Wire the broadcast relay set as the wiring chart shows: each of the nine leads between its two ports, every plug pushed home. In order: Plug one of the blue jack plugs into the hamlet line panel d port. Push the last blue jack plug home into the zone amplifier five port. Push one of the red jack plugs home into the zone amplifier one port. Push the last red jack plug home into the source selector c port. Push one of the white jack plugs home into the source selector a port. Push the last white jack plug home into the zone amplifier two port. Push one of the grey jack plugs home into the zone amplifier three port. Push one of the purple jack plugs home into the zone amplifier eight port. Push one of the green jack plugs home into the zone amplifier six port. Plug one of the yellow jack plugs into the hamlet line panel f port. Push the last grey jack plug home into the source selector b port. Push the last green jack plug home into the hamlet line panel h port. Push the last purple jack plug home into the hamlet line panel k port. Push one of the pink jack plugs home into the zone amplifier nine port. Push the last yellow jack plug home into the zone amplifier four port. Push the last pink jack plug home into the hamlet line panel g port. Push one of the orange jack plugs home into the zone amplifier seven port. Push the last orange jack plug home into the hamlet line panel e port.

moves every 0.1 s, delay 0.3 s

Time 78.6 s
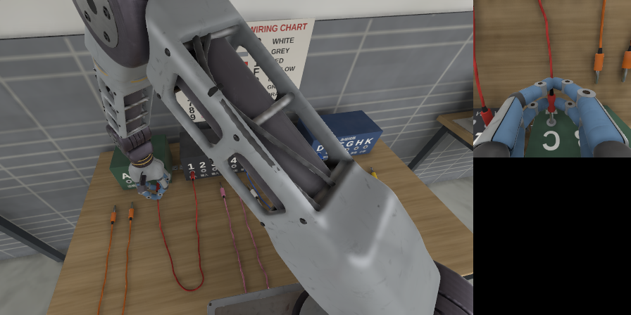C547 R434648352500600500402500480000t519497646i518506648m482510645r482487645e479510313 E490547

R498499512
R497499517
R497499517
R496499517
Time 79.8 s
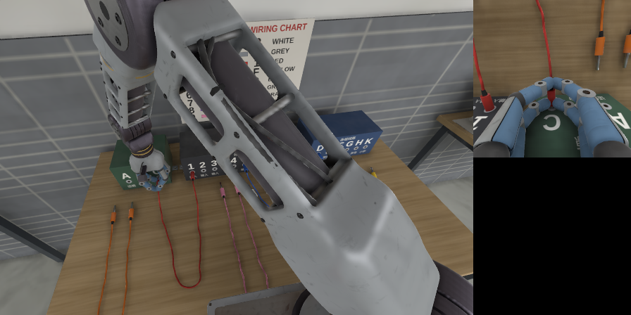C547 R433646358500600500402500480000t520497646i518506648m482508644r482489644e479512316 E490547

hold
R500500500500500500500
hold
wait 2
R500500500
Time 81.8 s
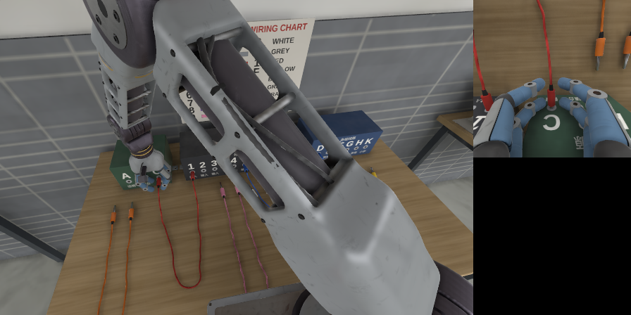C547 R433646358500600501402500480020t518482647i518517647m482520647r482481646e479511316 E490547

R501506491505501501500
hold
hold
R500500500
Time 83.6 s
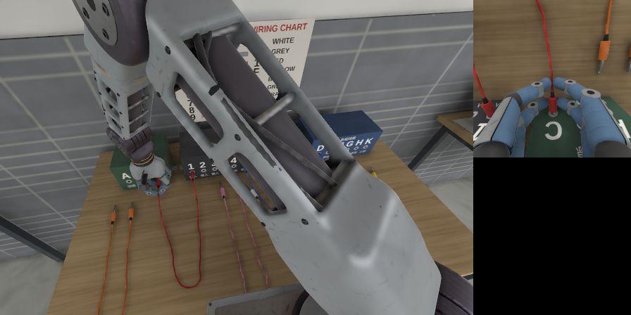C547 R434648356499600508402500481002t518492647i518509647m482515647r482486647e479510313 E490547

Rt500518490i500476487m500479491r500520491
Rt500529482i500462474m500464479r500535480
Rt500535476i500454464m500457470r500542471
R500499500i500455465
R500499501r500540472
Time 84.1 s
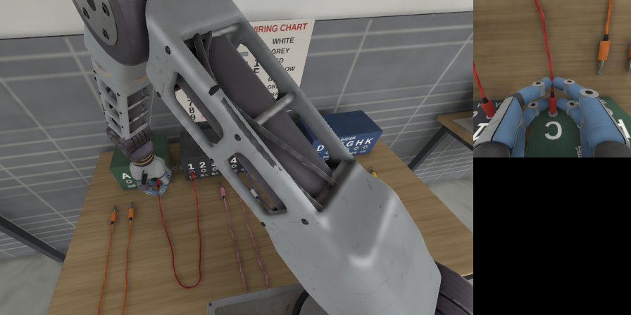C547 R434648356499600508402500481000t518493648i518508648m482513646r482488646e479510313 E490547

R500499502t500533477
R499499503
R499499506
R498499509
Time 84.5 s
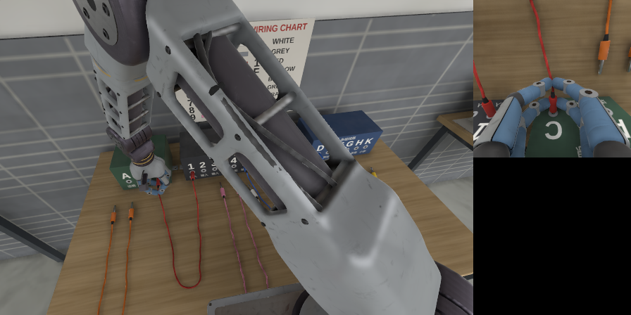C547 R434648356499600508402500481000t519494647i518507647m482513646r482490645e479510313 E490547

R498499511
R498499510
R498499508501501501500
hold
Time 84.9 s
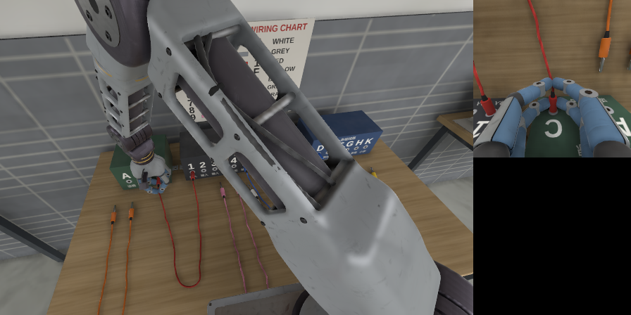C547 R434648357499600508402500481000t519494647i518507647m482513646r482490645e479510314 E490547

R499499503
R499499499m500458471
hold
R500499500
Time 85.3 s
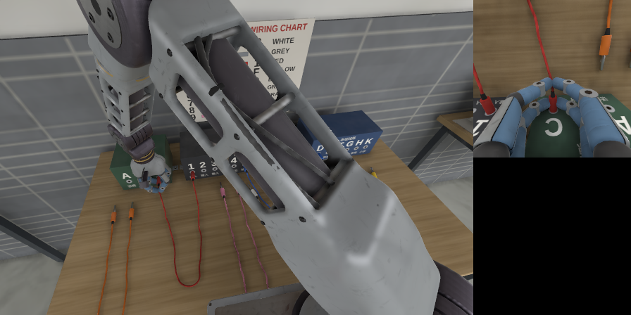C547 R434648358499600508402500481000t519494647i518507647m482513646r482490645e479511314 E490547

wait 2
Rt500532478i500457467m500459472r500538473
R500498500t500522486i500469479m500469482r500528483
Rt500502496i500493494m500490495r500508496
R501496500t500489499i500509499m500504500r500494501
R504488496t500488499i500511499m500506500r500492501
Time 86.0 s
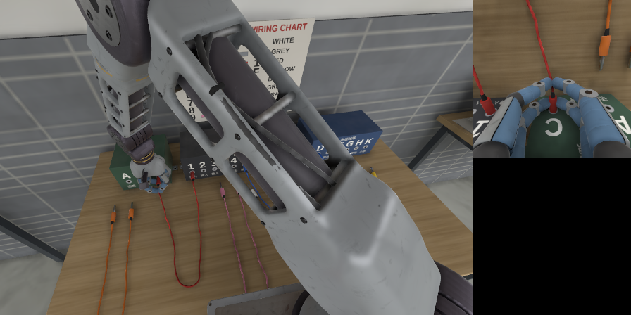C547 R434647357498600508402500482000t519494647i518507647m482513646r482490645e479510314 E490547

R511478492t500494501i500506501m500499500r500498501
R525476490499498500500t500497501i500505501m500501501r500497501
R538480491498496499500t500497500i500504500m500503500r500497500
R547488493498495499500t500493500i500507500m500508500r500493500
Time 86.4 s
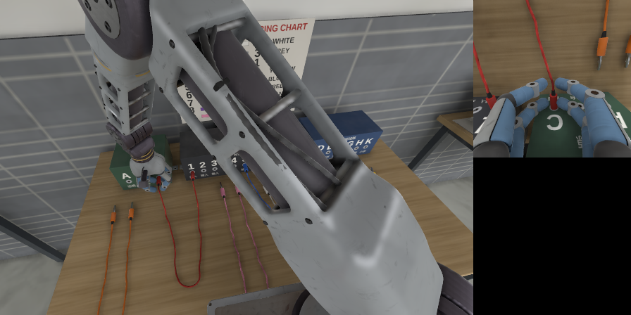C547 R435644356498600508402500482015t518484646i518515646m482516646r482484646e480508313 E490547

R551496495498494499500t500493500i500507500m500508500r500493500
R554500497497494498500
R554501497497494498500r500497500
R553500497497494499500
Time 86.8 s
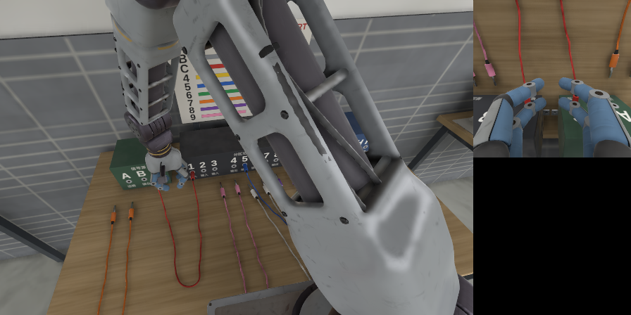C547 R452637353498600506403500476025t518479646i518520646m482520646r482480647e490497310 E490547

R553500497497494499500
R553500498497495498500
R553501498497494498500
R553500497497494498500
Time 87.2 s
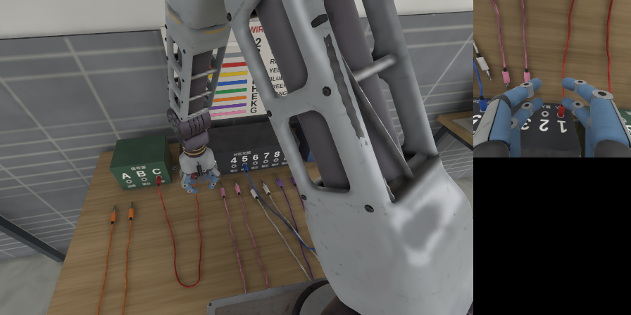C547 R475637352499600502406500467032t518476647i518524646m482524647r482476647e502492312 E490547

R553501497497494498500
R551505498497495499500
R547510498498495499500
R535515498
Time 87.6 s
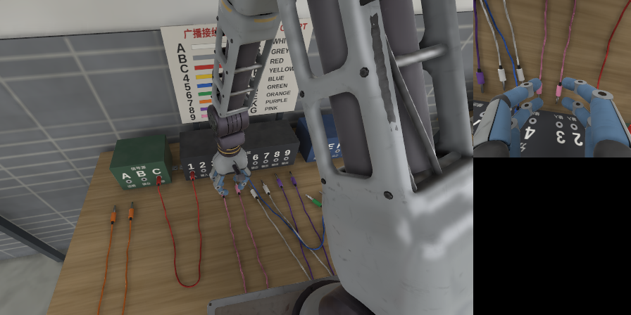C547 R498637350501600498409500459032t518476647i518524646m482524647r482476647e514489315 E490547

R521516498
R510511499
hold
hold
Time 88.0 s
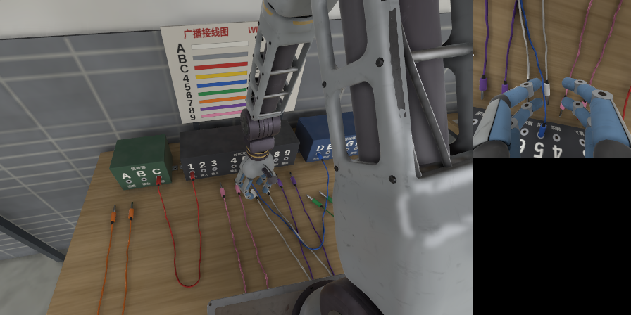C547 R515641349502600496411499454032t518476647i518524646m482524647r482476647e524489320 E490547

hold
R499500500t500504500i500497500m500496500r500504500
R498500500t500505500i500495500m500495500r500505500
R498500500499500500500t500505500m500495500r500505500
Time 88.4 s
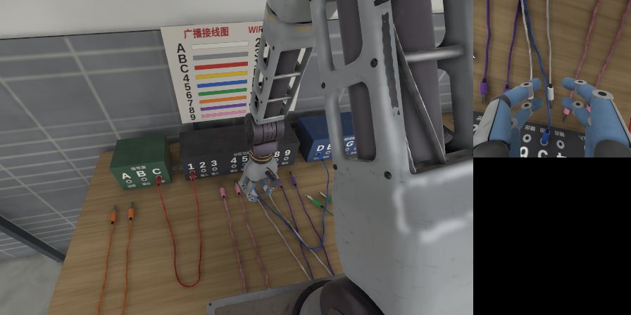C547 R517643349502600496411500454032t518476647i518524646m482524647r482476647e524491322 E490547

R498500500t500505500i500495500m500495500r500505500
R498500500t500505500i500495500m500495500r500505500
R498500499t500505500i500495500m500495500r500505500
R498500499t500505500i500495500m500495500r500505500
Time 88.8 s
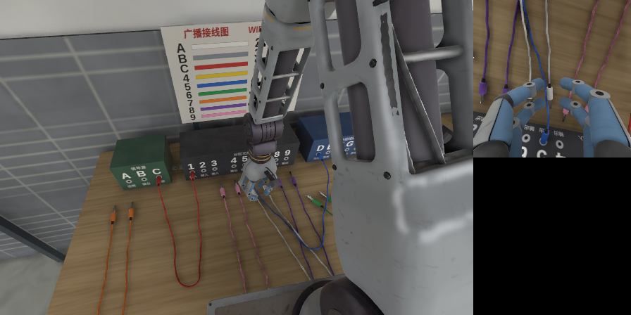C547 R516643349502600495411500454023t518481647i518519646m482519647r482481647e524491322 E490547

R498500499t500505500i500495500m500495500r500505500
R498500500t500505500i500495500m500495500r500505500
R498500500t500505500i500495500m500495500r500505500
R498500500t500505500i500495500m500494500r500505500
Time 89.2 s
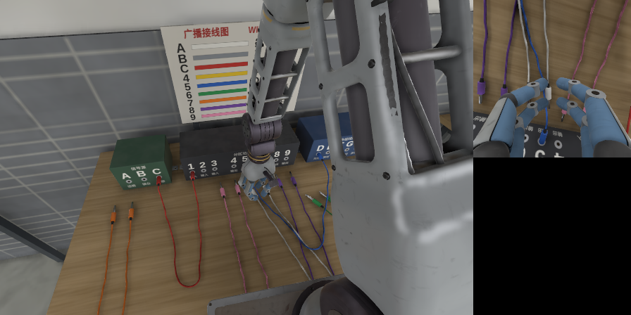C547 R515643349502600495411500454011t518487647i518514646m482514647r482486647e523491322 E490547

R498501499500501499500t500505500i500495500m500494500r500505500
R499506500i500495500r500505500
R500512500500500500500t500505498i500493497m500493497r500507497
R501516500t500515493i500479489m500479489r500521489
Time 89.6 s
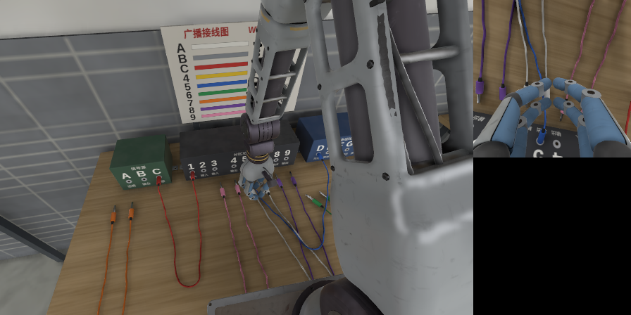C547 R514643349502600495411500454000t518493647i518509647m482508647r482492647e523491322 E490547

R501516500t500510495i500486493m500486493r500514493
R503513502t500504499i500494498m500494498r500506498
R505508503t500503499i500495498m500495498r500505498
R505504502t500499499i500499499m500500499r500500499
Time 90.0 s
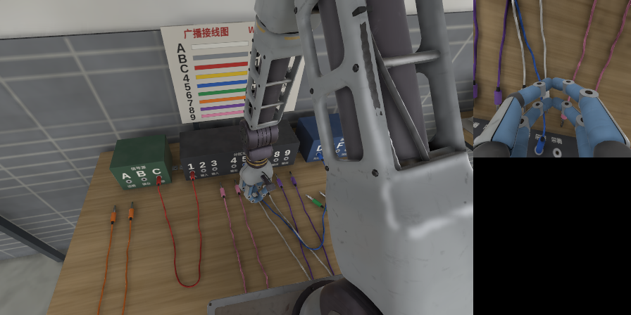C547 R514648349503600495411500454000t518496647i518506646m482505647r482494646e521494325 E490547

R503501502t500491499i500507499m500508499r500493499
R502500502t500487500i500512500m500513500r500488500
R502500502t500488500m500512500r500488500
R503500501
